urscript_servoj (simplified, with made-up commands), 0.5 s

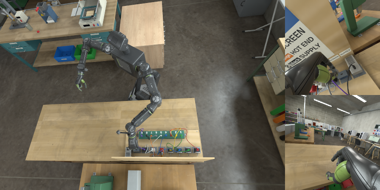R joints 60 83 -69 118 68 -18 47, 498 -267 211, 31 52 -80, 92 5 39, 24, tips 15 20 124, 15 74 125, 6 43 74, -10 40 66, -21 39 59. L joints 85 57 -84 67 56 -65 60, 620 500 167, 6 -2 -100, -74 -68 -3, 1, tips 16 -35 125, 16 -57 126, 6 -45 62, -10 -43 56, -22 -42 51. Torso joints 468. Base. Camera 584 828 1492, -26 -38 -89, -61 78 -15
right: servoj([1.0487, 1.4573, -1.2062, 2.0548, 1.1836, -0.3169, 0.8138])
right: rq_move(192)
right: set_thumb([0.015, 0.020, 0.124])
right: set_index([0.015, 0.074, 0.125])
right: set_middle([0.006, 0.043, 0.074])
right: set_ring([-0.010, 0.040, 0.066])
right: set_little([-0.021, 0.039, 0.059])
left: servoj([1.4756, 0.9986, -1.4686, 1.1718, 0.9758, -1.1410, 1.0522])
left: rq_move(253)
left: set_thumb([0.016, -0.035, 0.125])
left: set_index([0.016, -0.057, 0.126])
left: set_middle([0.006, -0.045, 0.062])
left: set_ring([-0.010, -0.043, 0.056])
left: set_little([-0.022, -0.042, 0.051])
set_torso([0.468])
set_base([0.000, 0.000, 0.0000])

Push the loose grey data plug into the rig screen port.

right: servoj([1.0426, 1.6175, -1.2284, 1.9014, 2.0578, -0.2048, -0.1086])
right: rq_move(191)
left: servoj([1.4749, 0.9971, -1.4690, 1.1705, 0.9746, -1.1394, 1.0533])
left: rq_move(255)
left: set_thumb([0.017, -0.048, 0.121])
left: set_index([0.018, -0.045, 0.122])
left: set_little([-0.021, -0.042, 0.051])
set_base([0.000, 0.000, -0.0001])
